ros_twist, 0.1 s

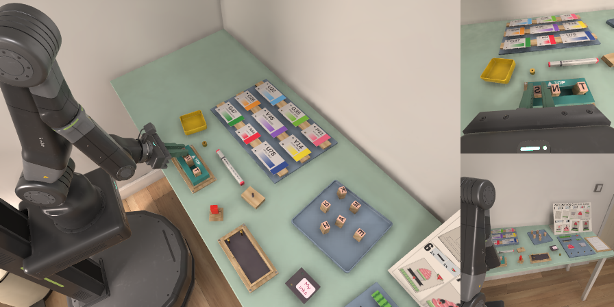R 419 -4 854, 79 8 -61, 11 -99 0, 15. Base. Camera 378 -638 1651, 17 56 -81, 90 -43 -11

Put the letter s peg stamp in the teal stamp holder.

twist: {linear: {x: 0.000, y: 0.000, z: 0.000}, angular: {x: 0.02, y: 0.01, z: 0.00}}
gripper: {position: 0.009}
cmd_vel: {linear: {x: 0.000, y: 0.000}, angular: {z: 0.00}}
